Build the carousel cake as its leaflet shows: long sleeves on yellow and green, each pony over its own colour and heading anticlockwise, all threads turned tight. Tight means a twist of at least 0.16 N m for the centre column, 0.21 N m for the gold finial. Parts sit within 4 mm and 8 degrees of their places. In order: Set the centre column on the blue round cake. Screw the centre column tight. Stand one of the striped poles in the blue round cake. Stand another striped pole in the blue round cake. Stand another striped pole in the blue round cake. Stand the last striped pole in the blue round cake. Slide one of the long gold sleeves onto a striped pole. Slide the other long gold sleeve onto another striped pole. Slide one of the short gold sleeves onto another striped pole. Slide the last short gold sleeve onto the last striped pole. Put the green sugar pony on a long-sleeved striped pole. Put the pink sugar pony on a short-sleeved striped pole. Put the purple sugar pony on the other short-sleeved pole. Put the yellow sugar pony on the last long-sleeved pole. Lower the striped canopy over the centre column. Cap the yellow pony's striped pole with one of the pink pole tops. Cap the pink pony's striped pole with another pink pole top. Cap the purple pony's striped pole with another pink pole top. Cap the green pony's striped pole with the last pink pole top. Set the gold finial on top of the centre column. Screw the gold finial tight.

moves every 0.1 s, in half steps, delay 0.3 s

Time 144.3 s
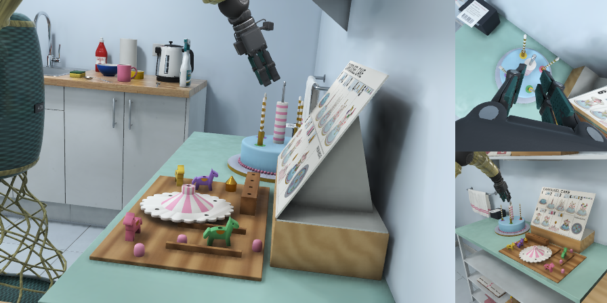C514 R535531592549586511522500403030e409445526

R486534400496504512500e489522442
R486536400496504512500
R484534400496502512500
R484532400498502512506
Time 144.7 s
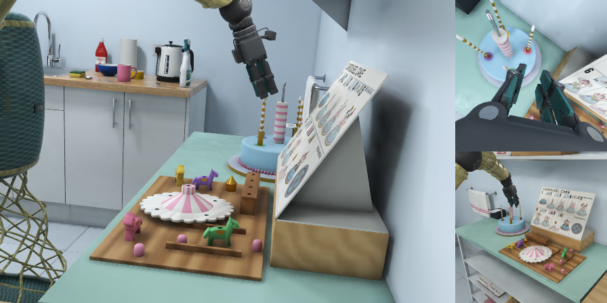C514 R532538570541591509520501402030e406449512

R486532400498504512500e489528446
R486534398496504512500e491530448
R486534400496504512500e489528454
R484532402498504510500e489528458
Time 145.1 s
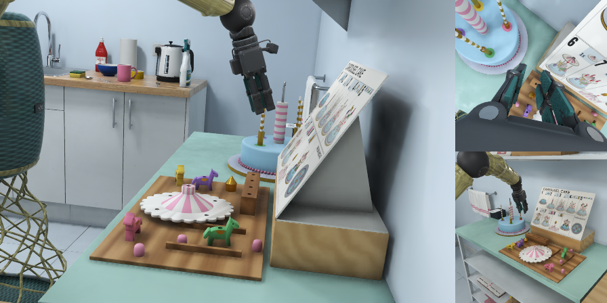C514 R529545548534594507518501402031e403454500

R484532400498502510500e489528458
R484532400498502512500e491528462
R486534400496504512500e495530464
R486532400496504512500e495532466
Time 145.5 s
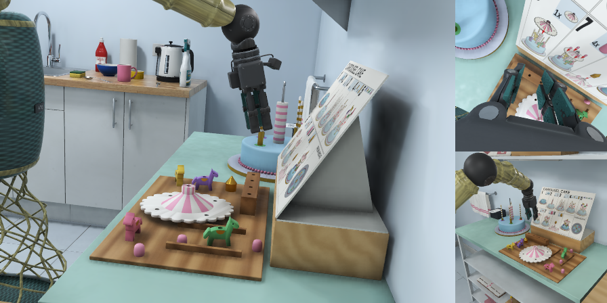C514 R526553525526597505516501401036e401461489

R484530402498504512500e495530470
R484532402498504512500e497532472
R486534400496502510500e500532474
R486532400496502510500e502532476
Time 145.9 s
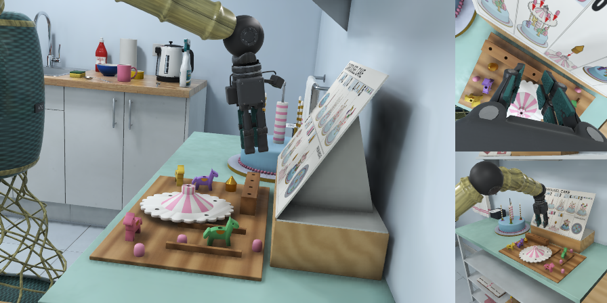C514 R523560503517598503514501401036e399468480

R484532400498504512500e504534478
R484530404498504512500e506536480
R486528414498502510500
R491524428498502508500
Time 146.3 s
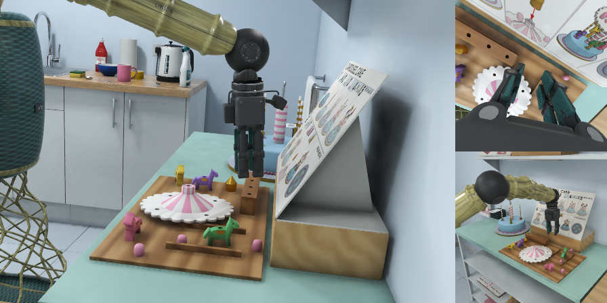C514 R519567481509600502511501401036e399475474

R493516450
R495508472498500502500
R496502488498500502500
hold
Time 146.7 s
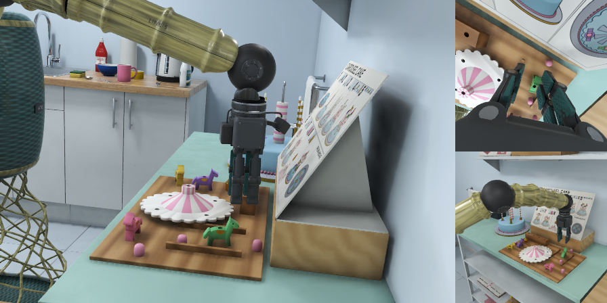C514 R516574461501600501509501400036e400483470

hold
hold
hold
hold
